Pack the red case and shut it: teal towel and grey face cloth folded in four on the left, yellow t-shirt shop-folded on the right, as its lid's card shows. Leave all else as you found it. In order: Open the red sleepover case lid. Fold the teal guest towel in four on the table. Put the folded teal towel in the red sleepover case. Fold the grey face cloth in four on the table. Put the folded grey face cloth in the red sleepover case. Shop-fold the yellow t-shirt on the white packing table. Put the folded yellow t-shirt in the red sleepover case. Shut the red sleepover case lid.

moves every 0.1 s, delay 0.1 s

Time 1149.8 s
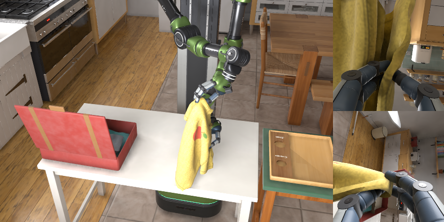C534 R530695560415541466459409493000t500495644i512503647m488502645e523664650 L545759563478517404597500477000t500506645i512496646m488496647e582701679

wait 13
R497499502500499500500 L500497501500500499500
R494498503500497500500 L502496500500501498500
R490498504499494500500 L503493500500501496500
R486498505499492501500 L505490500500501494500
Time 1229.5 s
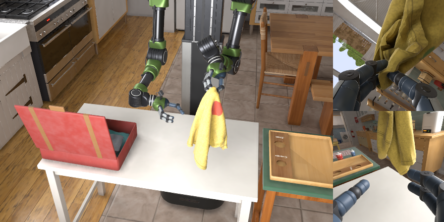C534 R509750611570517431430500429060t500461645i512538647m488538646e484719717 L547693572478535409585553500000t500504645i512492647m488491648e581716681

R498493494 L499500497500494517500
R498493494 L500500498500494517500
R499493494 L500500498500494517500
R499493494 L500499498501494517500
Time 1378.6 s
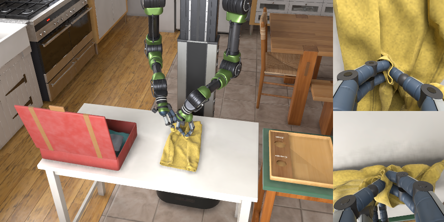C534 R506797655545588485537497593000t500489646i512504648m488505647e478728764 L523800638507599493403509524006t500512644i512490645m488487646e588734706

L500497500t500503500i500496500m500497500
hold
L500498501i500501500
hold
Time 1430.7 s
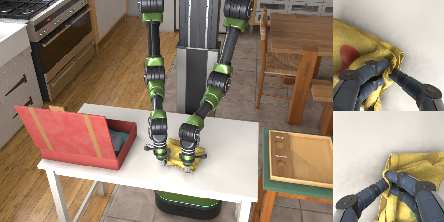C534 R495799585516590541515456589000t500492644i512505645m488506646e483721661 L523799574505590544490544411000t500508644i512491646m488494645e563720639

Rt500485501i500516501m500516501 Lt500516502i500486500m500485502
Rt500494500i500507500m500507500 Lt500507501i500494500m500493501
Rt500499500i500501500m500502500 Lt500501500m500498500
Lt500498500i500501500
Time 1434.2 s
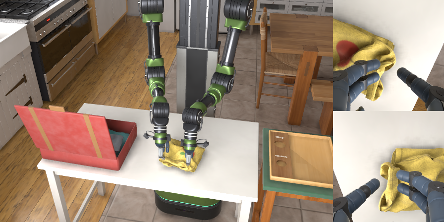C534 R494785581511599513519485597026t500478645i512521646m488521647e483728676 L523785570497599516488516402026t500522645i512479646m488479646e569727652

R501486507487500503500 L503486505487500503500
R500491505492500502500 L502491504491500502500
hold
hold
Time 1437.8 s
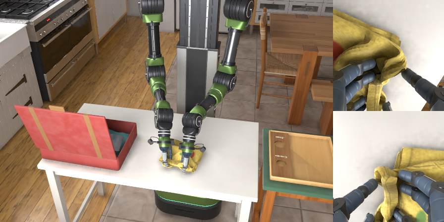C534 R497799583510600497515501599031t500475645i512523646m488524647e483731687 L518800575488599503488501401039t500528646i512472647m488472646e574731663

Rt500505500i500495500m500495500 Lt500495500i500506500m500505500
Rt500505500i500495500m500495500 Lt500495500i500506500m500505500
Rt500505500i500495500m500495500 Lt500495500i500506500m500505500
Rt500505500i500495500m500495500 Lt500495500i500506500m500504500
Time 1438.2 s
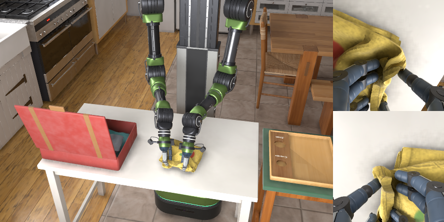C534 R497799583510600497515501599019t500482645i512518646m488518647e483731687 L518800575488599503488501401027t500522646i512479647m488478646e574731663

R500499501t500505500i500495500m500495500 Lt500495500i500506500m500504500
Rt500505500i500495500m500495500 Lt500495500i500506500m500504500
Rt500505500i500495500m500494500 Lt500495500i500506500m500504500
Rt500505500i500495500m500494500 Lt500495500i500506500m500505500
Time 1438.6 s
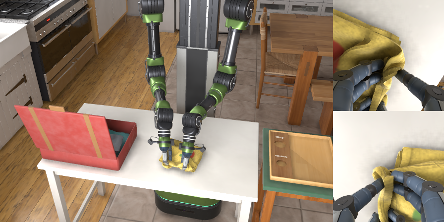C534 R497799583510600497515501599007t500488646i512511647m488512647e483731687 L518800575488599503488501401014t500515646i512486647m488483646e574731663

Rt500505500i500495500m500494500 Lt500495500i500506500m500505500
Rt500506500i500495500m500494500 Lt500495500i500506499m500505500
Rt500506500i500494500m500493499 Lt500495500i500506499m500505500
Rt500503499i500493499m500492499 Lt500494499i500506499m500505500
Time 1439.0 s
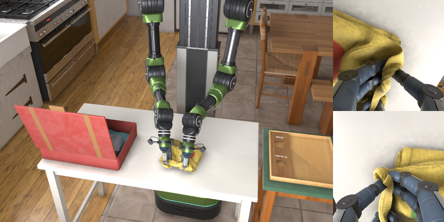C534 R497799583510600497515501599000t500491646i512508647m488508648e483731687 L518800575488599503488501401004t500511646i512492647m488488647e574731663

Rt500505498i500496498m500495498 Lt500493499i500506499m500505500
Rt500517492i500487494m500487494 Lt500498499i500507499m500506500
Rt500528484i500480489m500479488 Li500503499m500507500
Rt500534477i500473484m500473484 Lm500508499
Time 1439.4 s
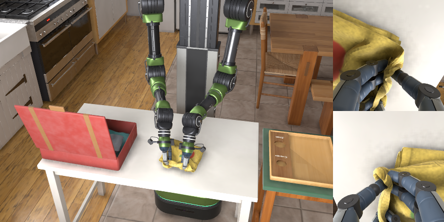C534 R497799583510600497515501599000t500492647i512507648m488506648e483731687 L518800575488599503488501401001t500510647i512492648m488491648e574731663

Lt500495498i500505498m500503498
Ri500474485 Lt500483492i500514494m500511494
Lt500473485i500522489m500519489
Rt500531479 Lt500466478i500527484m500525485
Lt500467479
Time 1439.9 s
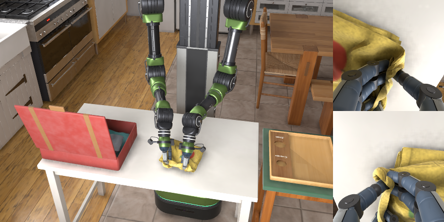C534 R497799583510600497515501599000t500494646i512506647m488505647e483731687 L518800575488599503488501401000t500508645i512495647m488497646e574731663

Lm500521488
R500500500 L500500500i500526485
R500500499500500499500 L500500499
R500500498
L500500498
R500500498
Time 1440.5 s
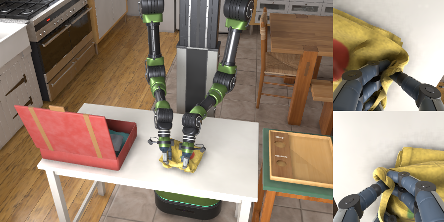C534 R497799583510599497515501599000t500494646i512506647m488505647e483731687 L518800575488599503488501401000t500507645i512495647m488498645e574731663

L500500498
R500500498 L500500499
L500500499
R500500498 L500500499
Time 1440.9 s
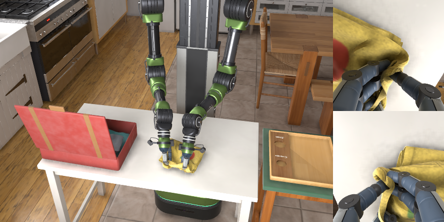C534 R497800582511599497515501599000t500494646i512506647m488505647e483731686 L518800574488599503488502401000t500507645i512495647m488498645e574731662

L500500499
R500500499 L500500499
hold
hold
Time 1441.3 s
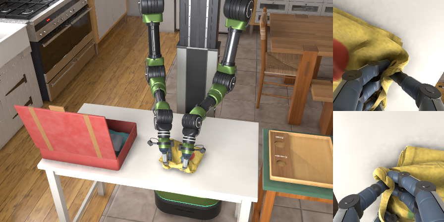C534 R497800581511599497515501599000t500494646i512506647m488505647e483731685 L518800574488599503488502401000t500507645i512495647m488498645e573730661

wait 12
R500497501 L501497501
R501494502 L501494502
R501489503 L501489503500501500500
R501486505500501500500 L502485504
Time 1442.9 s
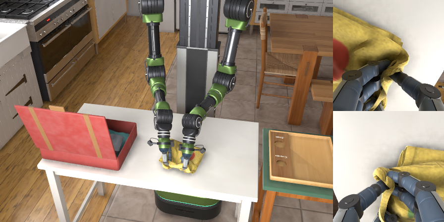C534 R497799581511599497515501599000t500494646i512506647m488505647e483731685 L518800574488599503488502401000t500507645i512495647m488498645e573730662

R502481507 L502480506
R502478508501501500500 L503476508499501500500
R503475509501501500500 L504474510499502500500
R503473510 L504473511
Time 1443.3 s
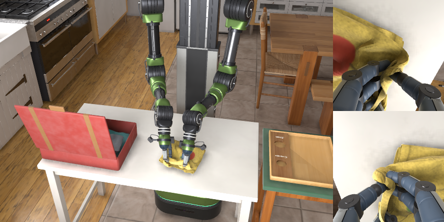C534 R498795583510599497516501599000t500495645i512505647m488504647e483731687 L519795575488599503488501401000t500507645i512495647m488498645e574731663

R504473512500502500500 L505473512
R504474514 L505473513
R504475515500502500500 L505473514
R504475516 L505475516500501500500
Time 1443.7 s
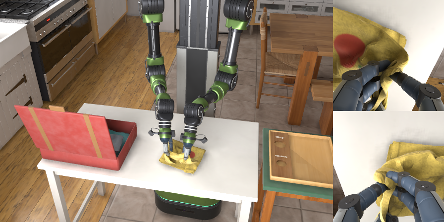C534 R499787586510599497518501598000t500495645i512505647m488504647e483732690 L520787578488599502486500401000t500507645i512495647m488498645e577732667

R505476517501501500500 L505476517
R505476518501502500500 L505476518
R505477519 L506477519501501500500
R506478520 L506478520
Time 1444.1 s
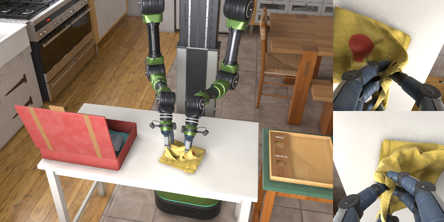C534 R500779591510599498519500598000t500495645i512505647m488504647e483733694 L522779583488599502485500401000t500507645i512495647m488498645e579733671

R506479521500502500500 L507479521500501500500
R507480522500502500500 L507480522500501500500
R506481523 L507481522500502500500
R506482523501502500500 L507482523
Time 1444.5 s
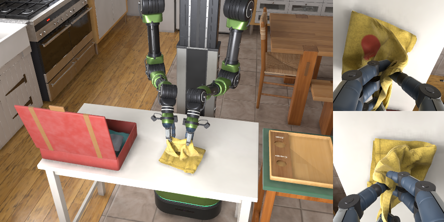C534 R502772597510599497521500598000t500495645i512505647m488504647e482733700 L524772590488599502484500401000t500507645i512495647m488498645e582733676

R507483524501502500500 L507483524500502500500
R507485524501503500500 L508484525
R507486525 L508485525
R507487525500502500500 L508487526500501500500
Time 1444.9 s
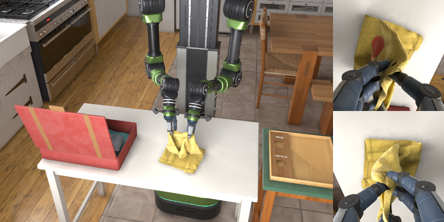C534 R504768603510599498523500597000t500495645i512505647m488504647e481734703 L525768596488599502483500402000t500507645i512495647m488498645e585734679

R507488526 L508488527500502500500
R507489526500502500500 L508490528
R507491527 L508490527
R507491526 L508492528
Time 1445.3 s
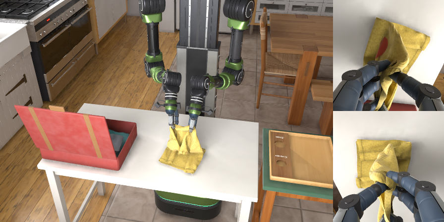C534 R506764611510599497525500597000t500495645i512505647m488504647e480734708 L528764603488599502481500402000t500507645i512495647m488498645e589734685

R507493527501501500500 L508492528500501500500
R507493526 L508493528
R507495524 L507494525500501500500
R506496521 L506496522
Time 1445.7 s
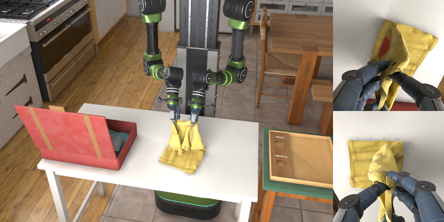C534 R509762620510599498527500596000t500495645i512505647m488504647e478734715 L530762613488599502480500402000t500507645i512495647m488498645e595733691

R504497517 L505498518
R503498513 L504498514
hold
hold
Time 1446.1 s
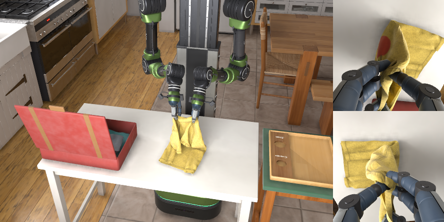C534 R510761624510599498527499596000t500495645i512505647m488504647e476733717 L532761618488599502480500402000t500507645i512495647m488498645e597733694

hold
hold
hold
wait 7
B496501500
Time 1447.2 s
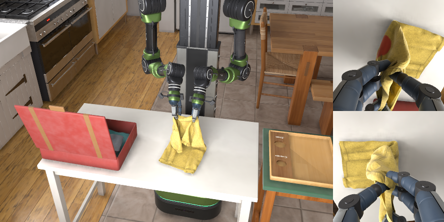C534 R510761625510599498527499596000t500495645i512505647m488504647e476733718 L532761618488599503480500402000t500507645i512495647m488498645e598732694

B484503500
B467505500
B455506500
R503497508 B453507500
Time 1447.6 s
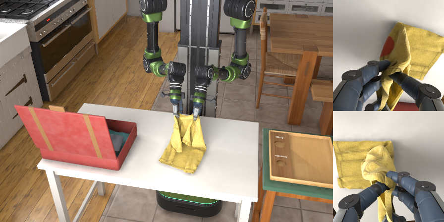C534 R513761631511599499527498596000t500495645i512505647m488504647e478733723 L535761625488599503480501402000t500507645i512495647m488498645e601732700

B461506500
B477504500
hold
hold
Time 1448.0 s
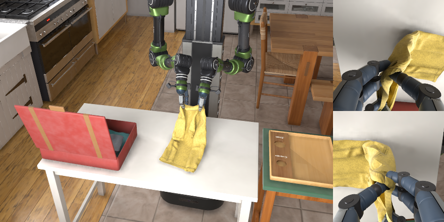C534 R520760648510599497527500596000t500495645i512505647m488504647e484733738 L542760642488599501480499402000t500507645i512495647m488498645e607732715

hold
hold
hold
hold
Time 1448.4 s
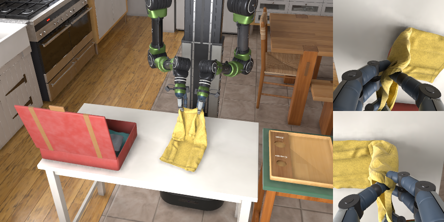C534 R518761644511599498527499596000t500495645i512505647m488504647e484733737 L540761637488599503480501402000t500507645i512495647m488498645e606732714

hold
hold
hold
hold
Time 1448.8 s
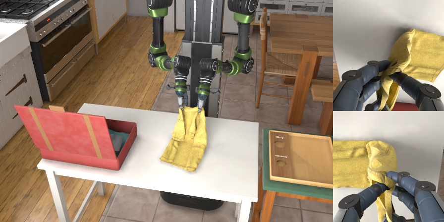C534 R519761646510599498527499596000t500495645i512505647m488504647e484733738 L541761639488599502480500402000t500507645i512495647m488498645e607732715

hold
hold
hold
hold
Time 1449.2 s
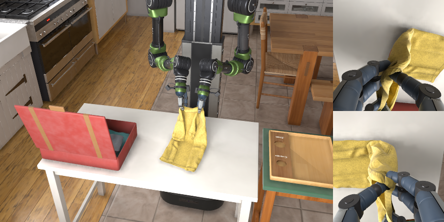C534 R519761645510599498527499596000t500495645i512505647m488504647e484733738 L541761639488599503480500402000t500507645i512495647m488498645e607732715

hold
hold
R501501503499500500500 L501501503
R501502506498500499500 L502502506499500501500
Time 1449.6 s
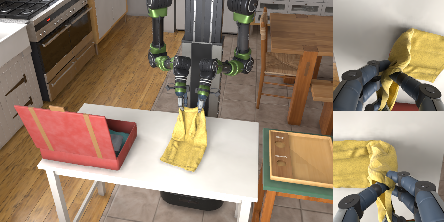C534 R519761645510599498527499596000t500495645i512505647m488504647e484733738 L540761639488599503480500402000t500507645i512495647m488498645e606732715

R502505511497501498500 L503505510498500502500
R503507514496501498500 L504507514497499504500
R504510519494501498500 L505510518497499505500
R505512521493502497500 L506512521496499505500
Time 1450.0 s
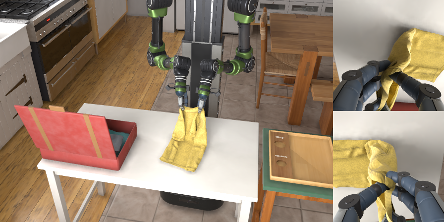C534 R519762648512599495527502596000t500495645i512505647m488504647e483733741 L541762641486599501480498402000t500507645i512495647m488498645e609732717

R506514524492502497500 L506514523495499505500
R506516524491502497500 L507516523495498506500
R506517524491502498500 L507517523495498506500
R506518523491502498500 L507518522495498506500
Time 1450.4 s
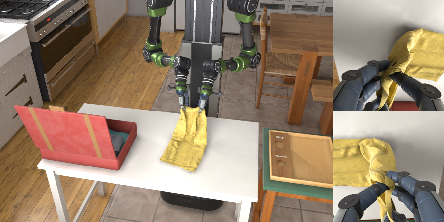C534 R521767654514598486530509595000t500495645i512505647m488504647e476731750 L543767647480598496482492402000t500507645i512495647m488498645e618729724

R506519522492502499500 L507519521494498505500
R506520521492503500500 L506520520494498505500
R506521521492503501500 L506520520493498505500
R507521520492503501500 L506521519493497504500
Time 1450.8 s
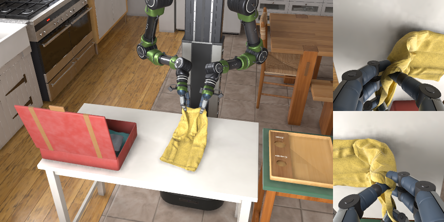C534 R523773661514596476533518593000t500495645i512505647m488503647e465727756 L545773654475596489486485402000t500507645i512495647m488498645e631723729

R507522519492503502500 L507522519492497504500
R507522518491503502500 L507522518492496503500
R506523518491504503500 L507523517492497503500
R506523517491504503500 L506523516492497503500
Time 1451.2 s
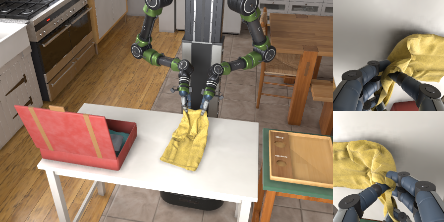C534 R525779666512594469535526590000t500495645i512505647m488503647e459726754 L547779659472594481489477403000t500507645i512495647m488498645e639720726

R506524516492504504500 L506524515492497503500
R506524515492503503500 L505524515492497503500
R505524514492503503500 L505525514492497503500
R505525514491503503500 L505525513492497504500
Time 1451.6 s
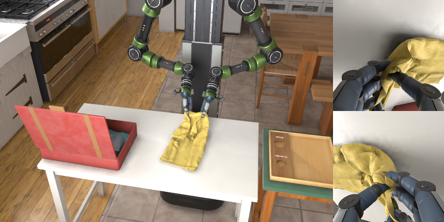C534 R527786671507591460537535586000t500496645i512505647m488503647e454726747 L548787664470591473493469405000t500507645i512495647m488499645e646718716

R505525514491503503500 L505525512492497504500
R505525513492502503500 L504525511493497504500
R504523511493502503500 L504523510494498503500
R503521509494502502500 L503520508494498503500
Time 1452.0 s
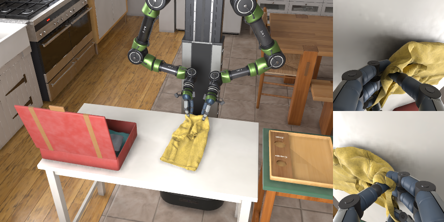C534 R528794674503587451538544581000t500496645i512505647m488503647e454727740 L550794667468588464497462408000t500507645i512495647m488499645e648718703

R502517508496502502500 L502516506495499502500
R501512506497501501500 L501512505
R501507504 L501507503498499501500
hold
